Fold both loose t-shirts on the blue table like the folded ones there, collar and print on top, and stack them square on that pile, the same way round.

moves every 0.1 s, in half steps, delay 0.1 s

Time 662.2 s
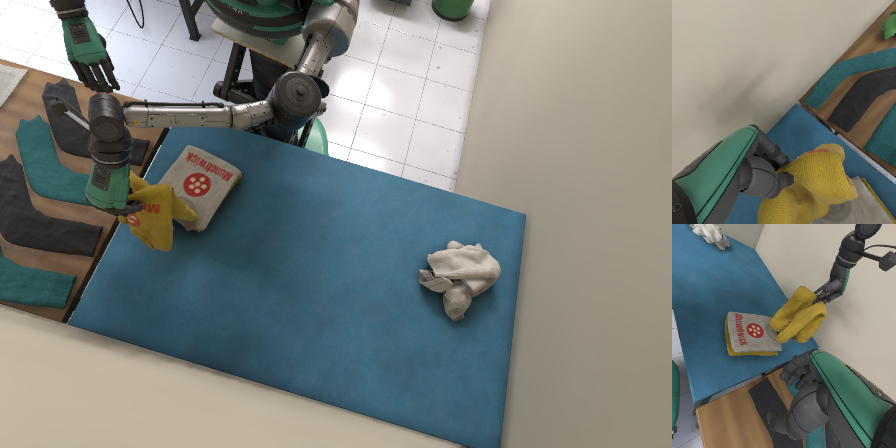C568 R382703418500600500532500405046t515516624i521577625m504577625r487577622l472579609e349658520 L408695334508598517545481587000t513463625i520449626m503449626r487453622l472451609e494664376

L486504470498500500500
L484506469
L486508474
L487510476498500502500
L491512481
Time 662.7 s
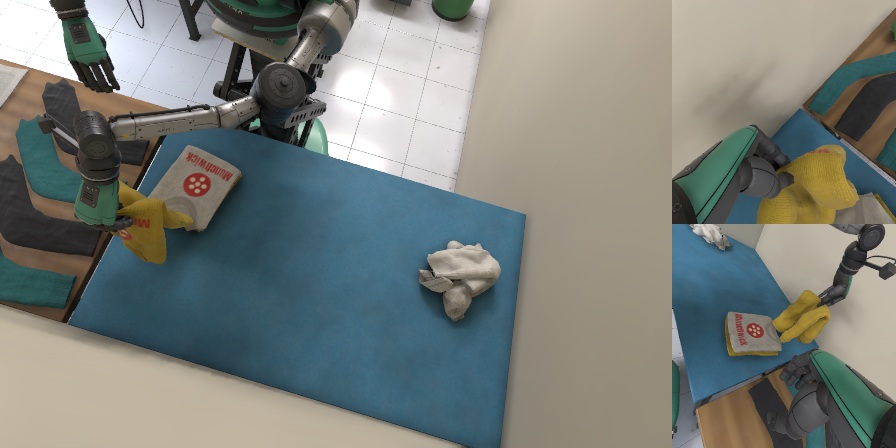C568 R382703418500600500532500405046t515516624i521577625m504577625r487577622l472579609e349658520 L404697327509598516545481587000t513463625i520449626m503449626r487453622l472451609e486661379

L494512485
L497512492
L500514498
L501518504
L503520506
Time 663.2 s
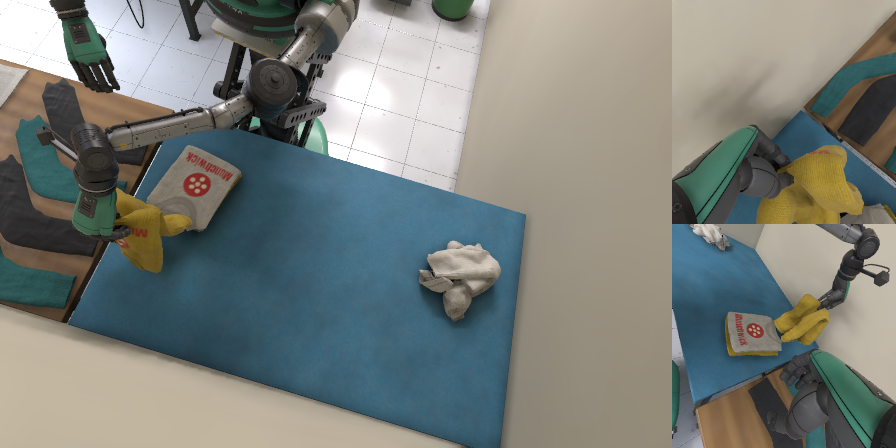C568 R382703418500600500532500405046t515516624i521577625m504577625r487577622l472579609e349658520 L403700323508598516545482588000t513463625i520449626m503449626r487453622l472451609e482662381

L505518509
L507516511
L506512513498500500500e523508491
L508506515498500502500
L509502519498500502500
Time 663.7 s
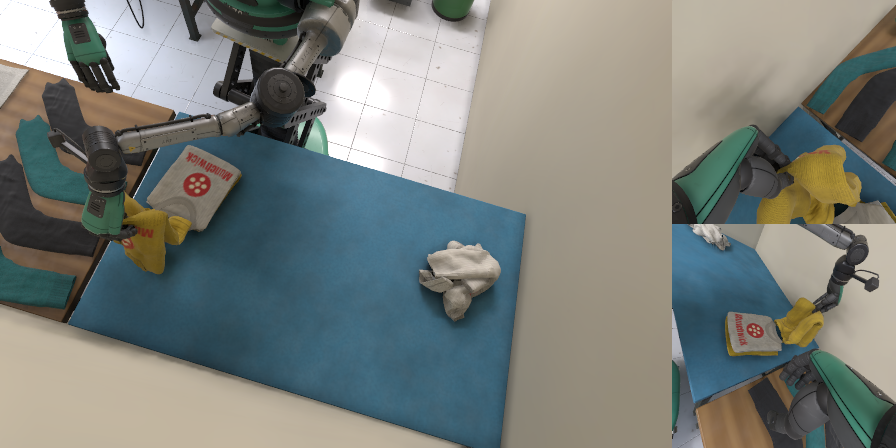C568 R382703418500600500532500405046t515516624i521577625m504577625r487577622l472579609e349658520 L404705326508599515545483588000t513463625i520449626m503449626r487453622l472451609e487665379

L513502522498500502500
L513502524496500501500
L515502524
L513502524498500502500
L511504522498500502500
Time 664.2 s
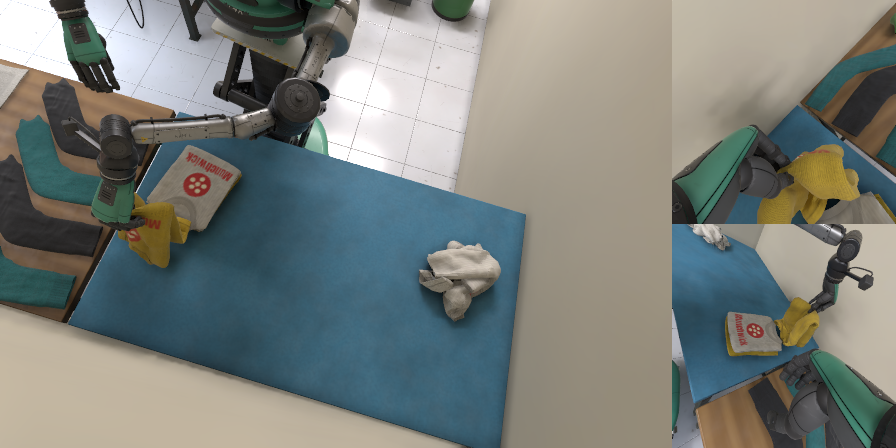C568 R383703418500600500532500405046t515516624i521577625m504577625r487577622l472579609e349658520 L407706331506599511545487588000t513463625i520449626m503449626r487453622l472451609e495669376

L509504521496500501500
L509504519496500501500
L509504519498500502500
L512504518498500502500
L510504518498500502500
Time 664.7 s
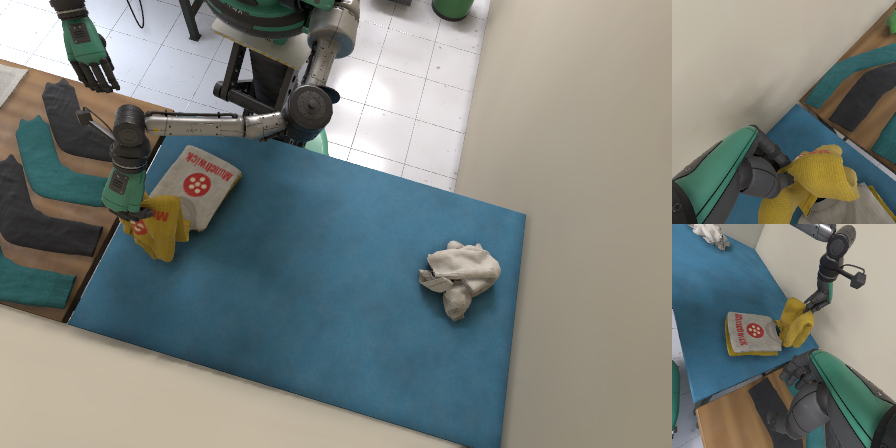C568 R382703418500600500532500405046t515516624i521577625m504577625r487577622l472579609e349658520 L410707337504600508545491589000t513463625i520449626m503449626r487453622l472451609e502672375

L508504515498500502500
L508504517496500501500
L508506515e516500498
L508506513498500502500
L506504513498500502500
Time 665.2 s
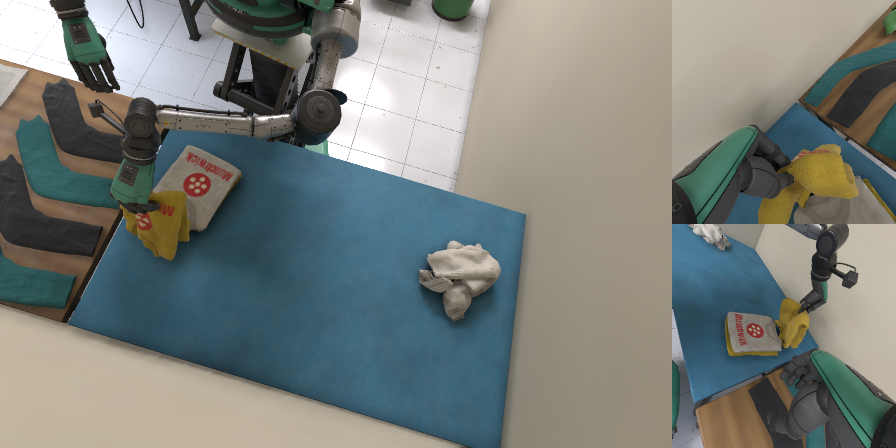C568 R383703418500600500532500405046t515516624i521577625m504577625r487577622l472579609e349658520 L412709341502600505545495589000t513463625i520449626m503449626r487453622l472451609e507673374

L506506513498500500500
L506504513498500500500
L506504513498500502500
L505504511498500502500
L505504509498500502500
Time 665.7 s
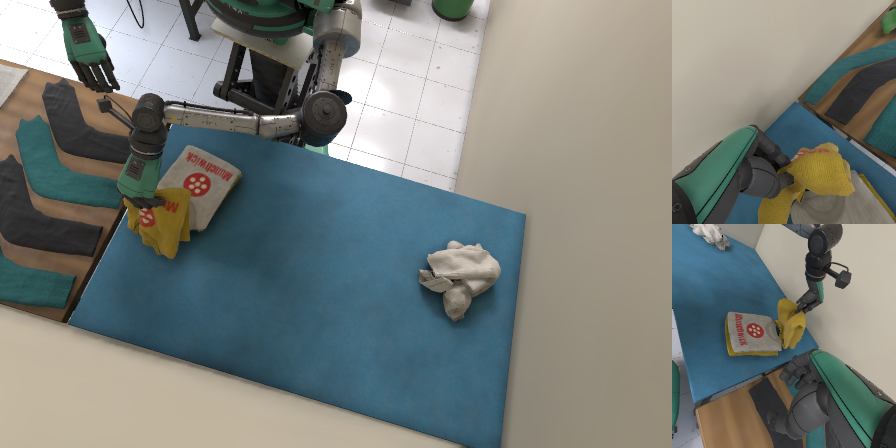C568 R382703418500600500532500405046t515516624i521577625m504577625r487577622l472579609e349658520 L414710344501600502545497589000t513463625i520449626m503449626r487453622l472451609e509674374

L505504509498500502500
L505504509
L503504508498500500500
hold
hold
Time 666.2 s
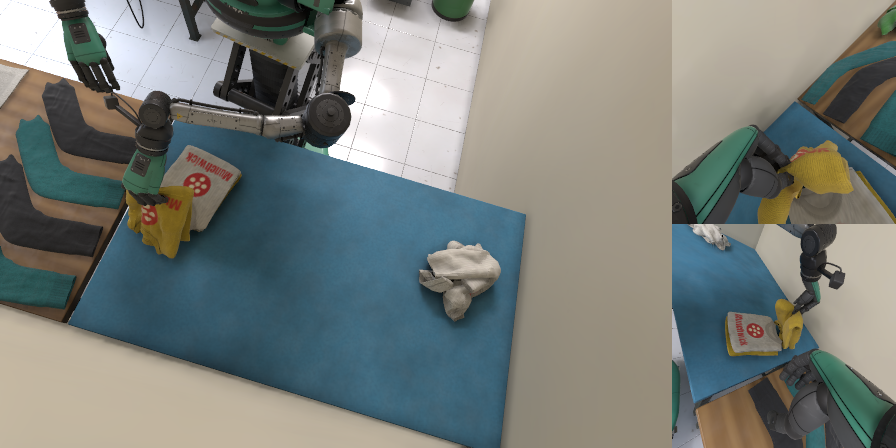C568 R383703418500600500532500405046t515516624i521577625m504577625r487577622l472579609e349658520 L415712346500600500545500589000t513463625i520448626m503449626r487453622l472451609e511676374

hold
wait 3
L503496505
L505494507
L505494509498500502500
L505494511
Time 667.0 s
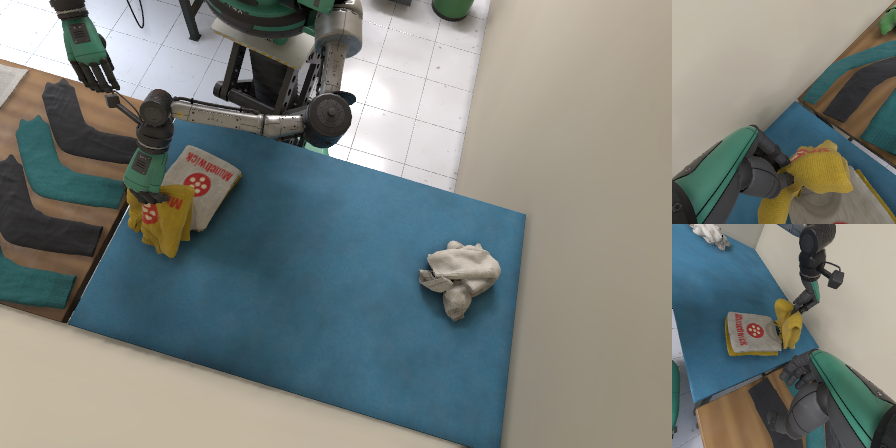C568 R382703418500600500532500405046t515516624i521577625m504577625r487577622l472579609e349658520 L415711347500600500546500589000t513463625i520448626m503449626r487453622l472451609e512676374

L506494513
L508494513
L508494515498500500500
L508494515
L508494515
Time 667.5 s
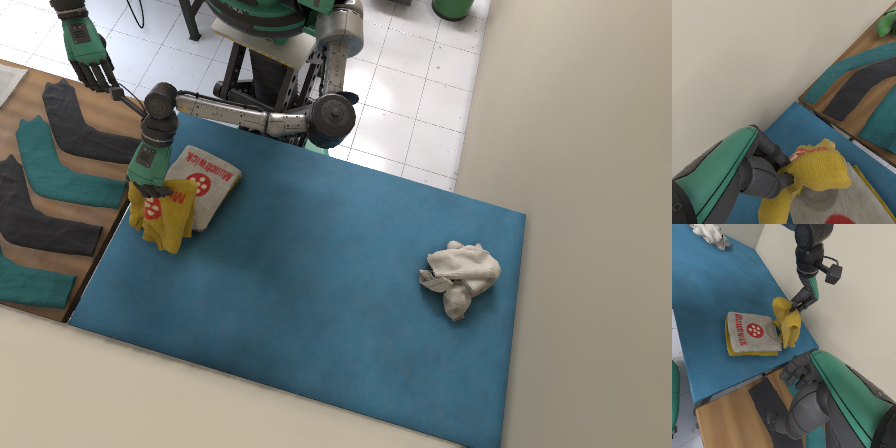C568 R383703418500600500532500405046t515516624i521577625m504577625r487577622l472579609e349658520 L417710350499600498545502589000t513463625i520448626m503449626r487453622l472451609e514676374

L508496515498500502500
L508498517
L510498518
L510498518498500500500
L508500517498500502500
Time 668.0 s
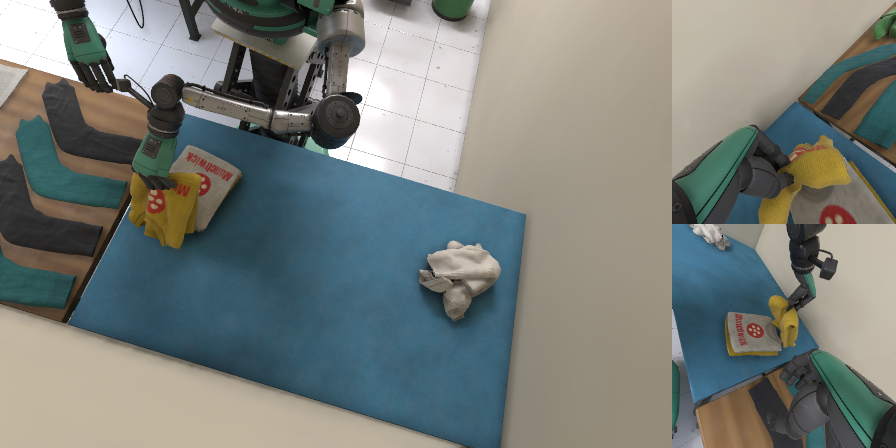C568 R383703418500600500532500405046t515516624i521577625m504577625r487577622l472579609e349658520 L419709355498600497545504589000t513463625i520448626m503449626r487453622l472451609e516676374

L508502517e510496499
L508502515498500500500
L508502515498500500500
L508504515498500502500
L508504513
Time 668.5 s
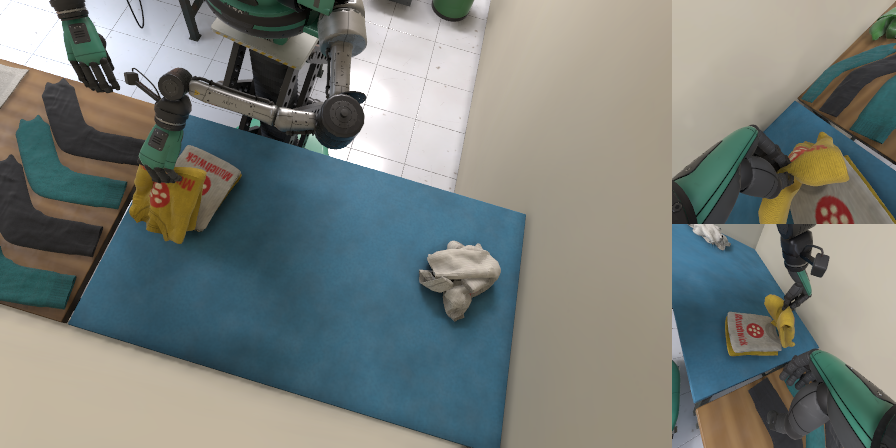C568 R383703418500600500532500405046t515516624i521577625m504577625r487577622l472579609e349658520 L421710359497600494545506589000t513463625i520448626m503449626r487453622l472451609e519676374

L506504513498500500500
L506504513498500500500
L504504513
L505504509
L505504509500500502500
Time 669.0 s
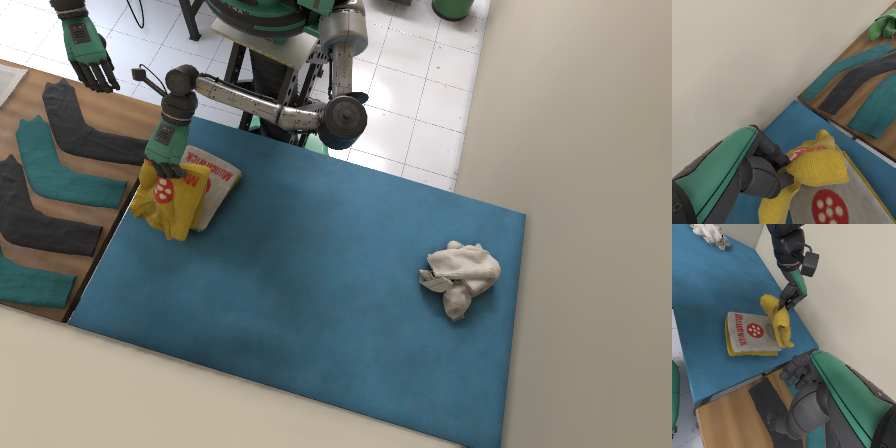C568 R383703418500600500532500405046t515516624i521577625m504577625r487577622l472579609e349658520 L423711362497600493545508589000t513463625i520448626m503449626r487453622l472451609e520677374

hold
hold
hold
hold
hold
hold
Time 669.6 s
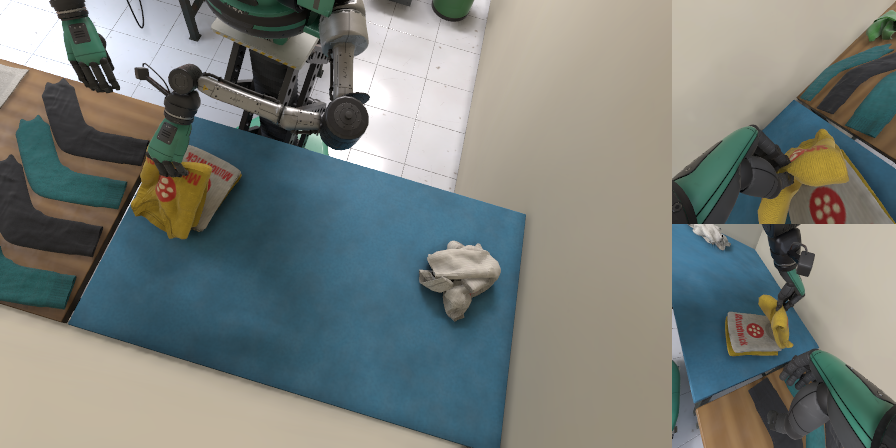C568 R383703418500600500532500405046t515516624i521577625m504577625r487577622l472579609e349658520 L423711363496600493545508589000t513463625i520448626m503449626r487453622l472451609e521678375

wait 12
L500500500498500500500
L501502504
L505504509
L507506511498500500500
L506506513498500502500
L506506513498500502500
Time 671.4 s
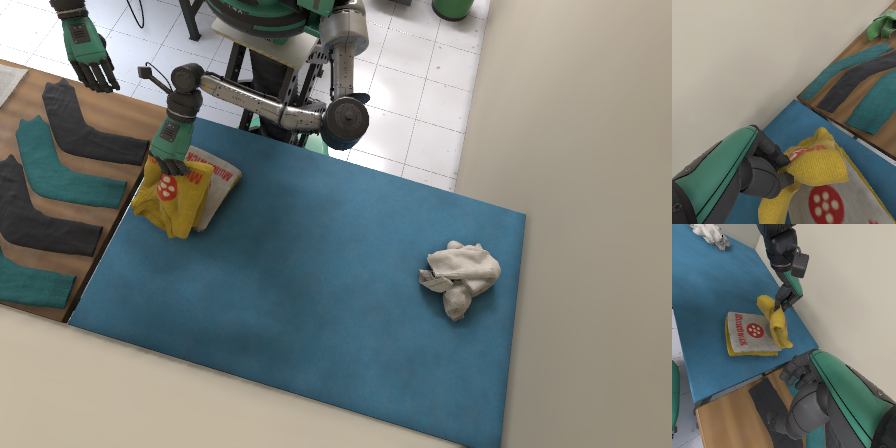C568 R383703418500600500532500405046t515516624i521577625m504577625r487577622l472579609e349658520 L424713365496600491545510589000t513463625i520448626m503449626r487453622l472451609e522678375

L508508513498500502500
L508510515498500502500
L508510517498500502500
L508512515496500501500
L508512515
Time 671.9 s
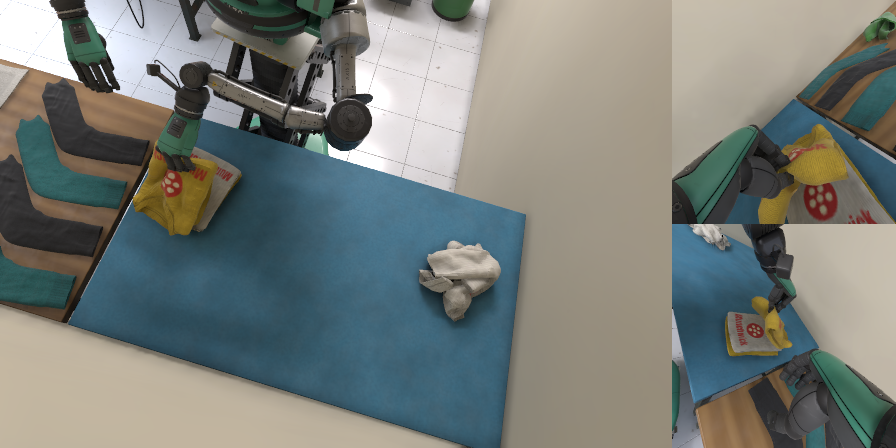C568 R383703418500600500532500405046t515516624i521577625m504577625r487577622l472579609e349658520 L426715369494599489545513588000t513463625i520448626m503449626r487453622l472451609e524680376

L508512515496500501500
L508514515
L508516515496500501500
L508516515496500501500
L508516515496500501500e506502501
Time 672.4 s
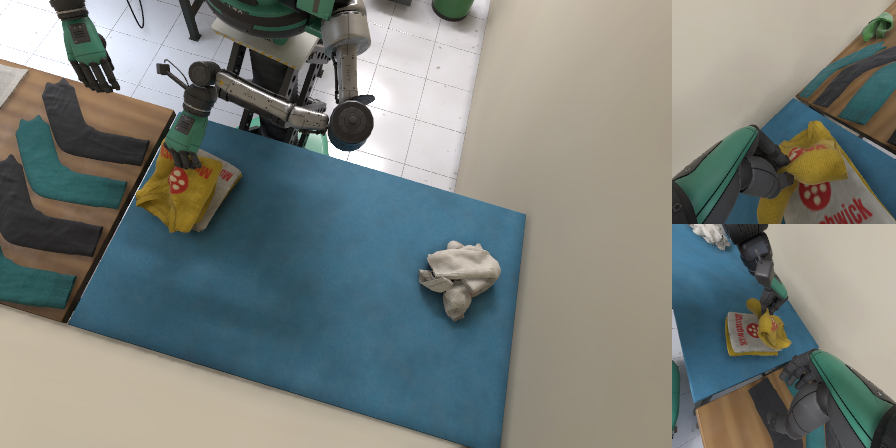C568 R383703418500600500532500405046t515516624i521577625m504577625r487577622l472579609e349658520 L428719373492599485545517588000t513463625i520448626m503449626r487453622l472451609e525683376

L506516515495500503500
L506518513495500503500
L508520513496500501500
L508520513496500501500
L506520513494500503500
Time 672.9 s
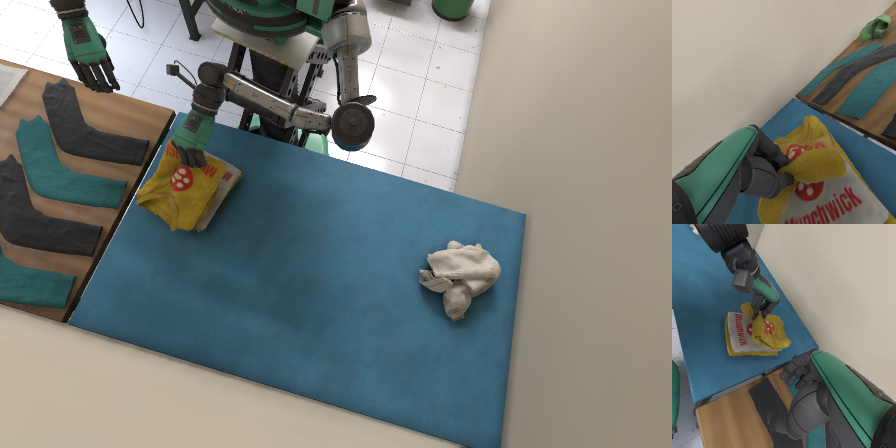C568 R383703418500600500532500405046t515516624i521577625m504577625r487577622l472579609e349658520 L430725377490598480545522587000t513463625i520448626m503449626r487453622l472451609e527685378

L507520511494500503500
L507520511496500501500
L505520511496500501500
L503520510495500503500
L503520508495500503500
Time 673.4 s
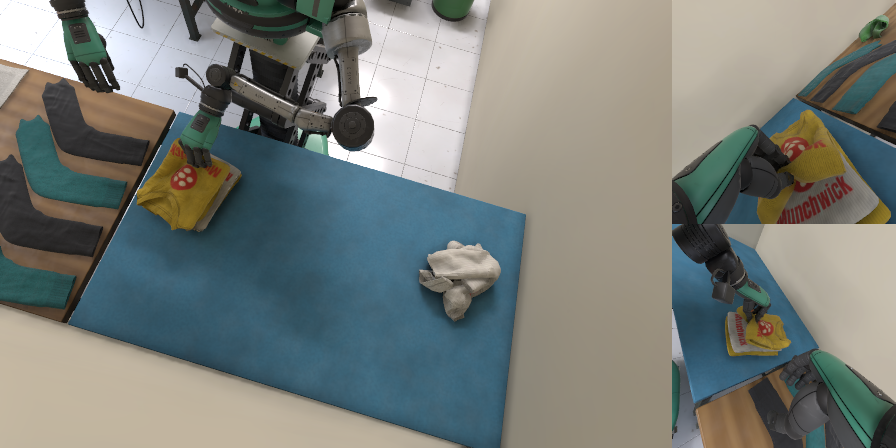C568 R383703418500600500532500405046t515516624i521577625m504577625r487577622l472579609e349658520 L431730379488596476544527586000t513463625i520448626m503449626r487453622l472451609e528688379

L503520505494500503500
L503520505
L503518505496500501500e500504502
L501516504495500503500e498504502
L501516504495500503500e500506502
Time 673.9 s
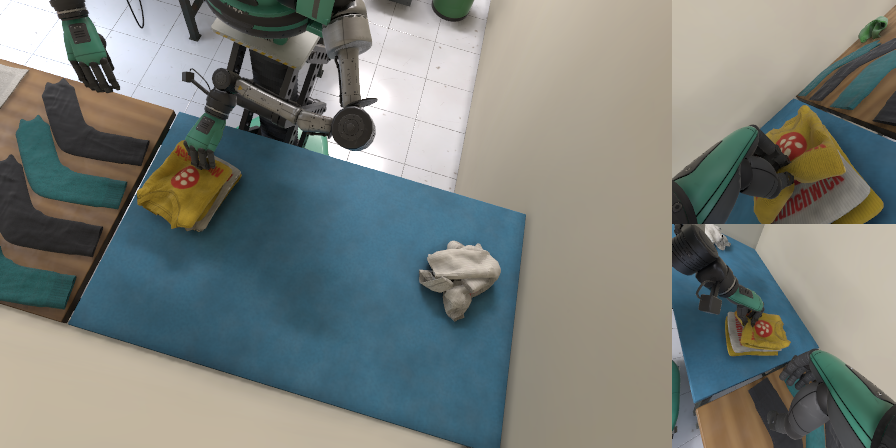C568 R383703418500600500532500405046t515516624i521577625m504577625r487577622l472579609e349658520 L432735380485595472543532584000t513463625i520448626m503449626r487453622l472451609e529691380

L501518504496500501500
L502514502496500501500
L502514502496500501500
L502514500
L502512500498500502500
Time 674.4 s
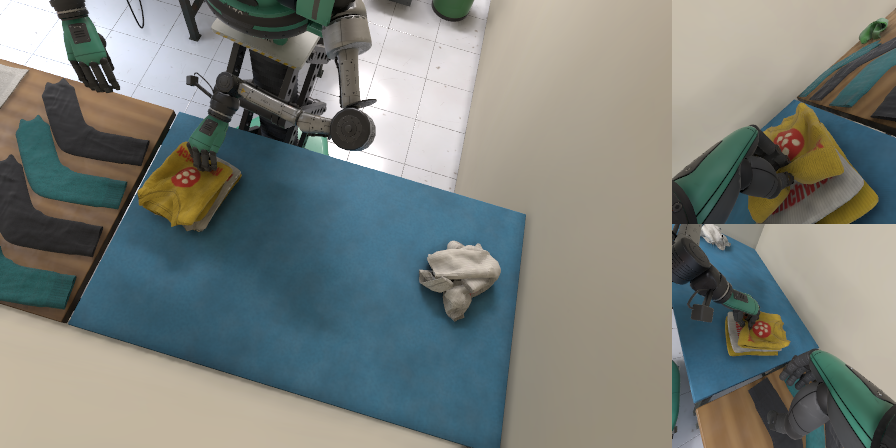C568 R383703418500600500532500405046t515516624i521577625m504577625r487577622l472579609e349658520 L432739381484593468543536583000t513463625i520448626m503449626r487453622l472451609e529693381

L502512500498500502500
hold
hold
hold
L500504500
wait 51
L502504500502498500500
L504502503502496498500
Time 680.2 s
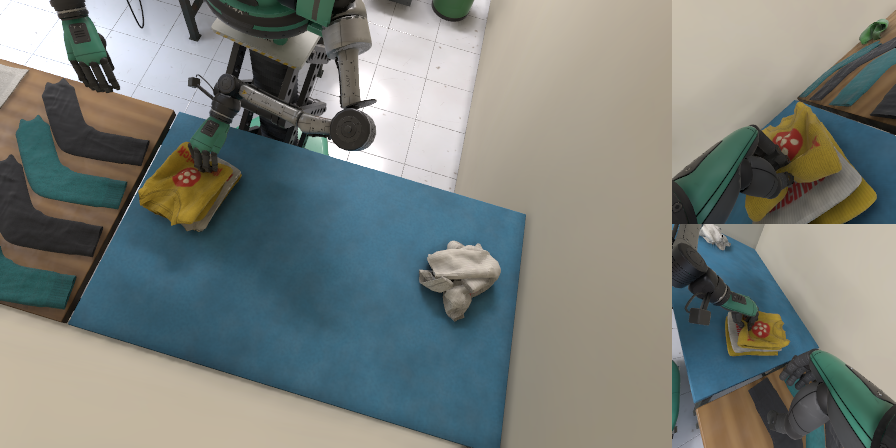C568 R383703418500600500532500405046t515516624i521577625m504577625r487577622l472579609e349658520 L432740381483593466542538582000t513463625i520448626m503449626r487453622l472451609e529694382

L506502503502494498500
L508502503502492498500
L508500503504492499500
L507498505504492499500
L505498505
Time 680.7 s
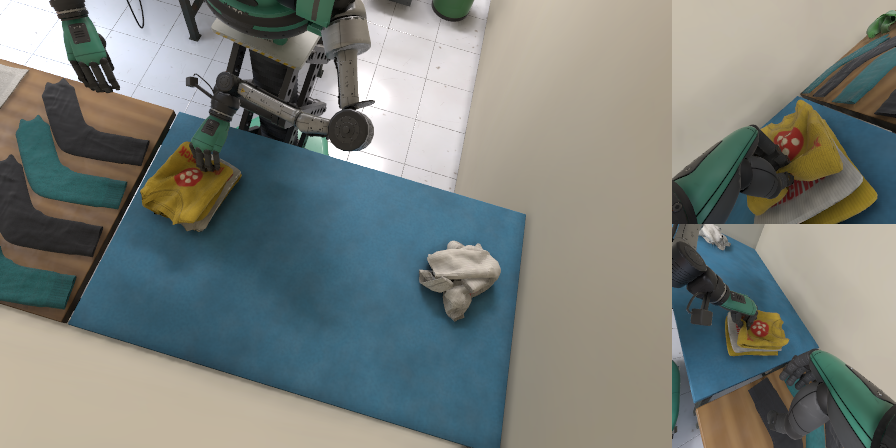C568 R382703418500600500532500405046t515516624i521577625m504577625r487577622l472579609e349658520 L434740381486594468538535586000t513463625i520448626m503449626r487453622l472451609e528695382

L504498503502496498500
hold
L502500500500498500500
hold
hold
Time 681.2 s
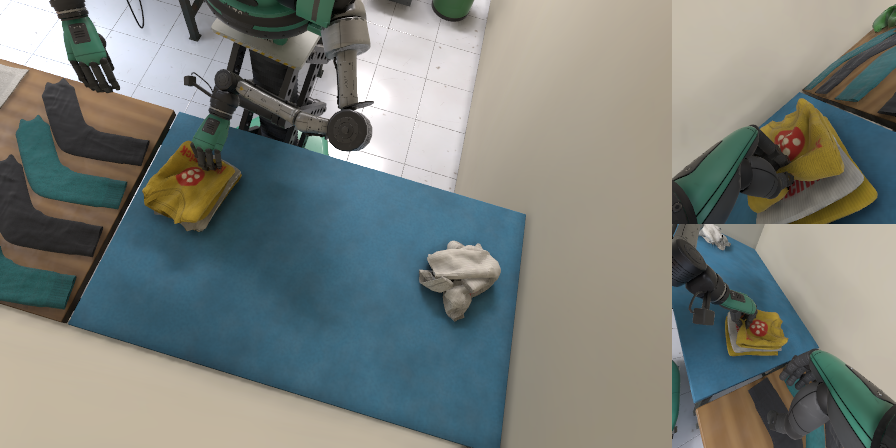C568 R382703418500600500532500405046t515516624i521577625m504577625r487577622l472579609e349658520 L435739382487594468536534587000t513463625i520448626m503449626r487453622l472451609e527695382

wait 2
L503500505t506467484l500499500
L505500507t504480492i500508497m501500498r499491502l498492502
L505500507t502507499i501486501m501484500r499479502l497476502
L505498505t502527500i501470500m501473500r498466500l500468500
L503498505t502532500i500469498m501471499r500473499l501475499
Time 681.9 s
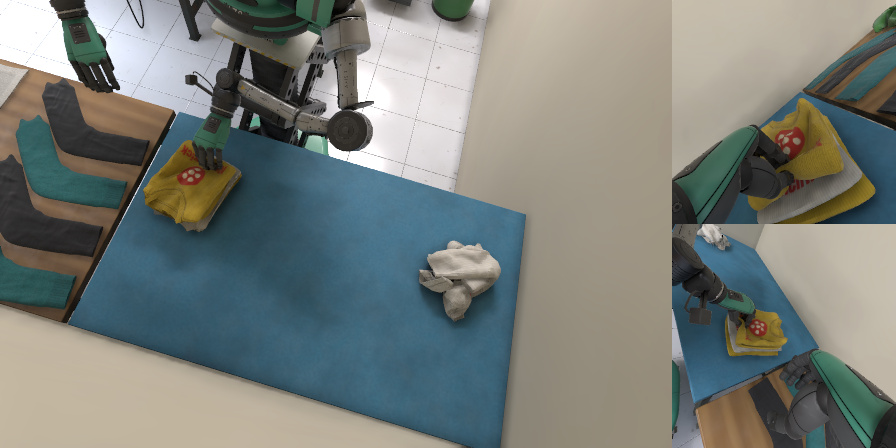C568 R383703418500600500532500405046t515516624i521577625m504577625r487577622l472579609e349658520 L435740383487594468535534587002t514461624i521446627m504444626r487444623l470442611e528695382

L503498505t500523500m500481499r502486498l502486498
L503498506t500509499i500492499r502493499l502493498
L503496505r501497499
L501496504
L503496505i500501500
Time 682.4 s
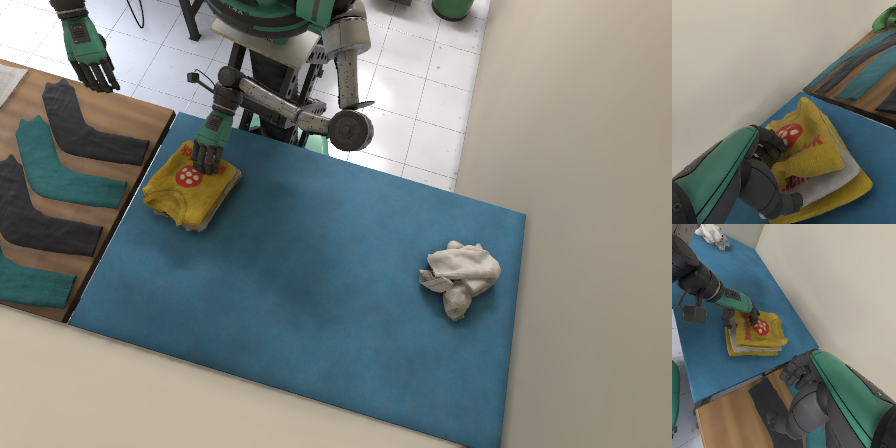C568 R383703418500600500532500405046t515516624i521577625m504577625r487577622l472579609e349658520 L436739384487594468535534587061t515491624i521415625m504416625r488416622l472414609e528696382

L503498506
L503498505
L503498505
L503496505e498494498
L503498506
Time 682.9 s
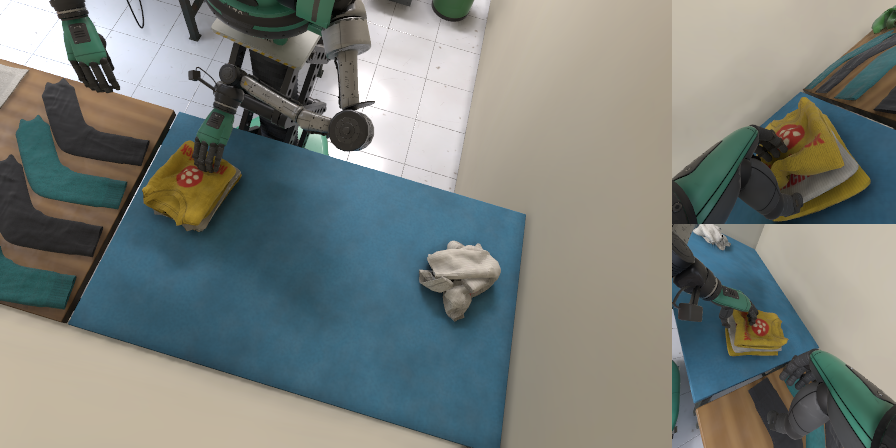C568 R383703418500600500532500405046t515516624i521577625m504577625r487577622l472579609e349658520 L437738386487594468535534587061t515491624i521416625m504415625r488415621l472413609e528695382

L503496506
L503498505
L503498505
L503498505
L503496505
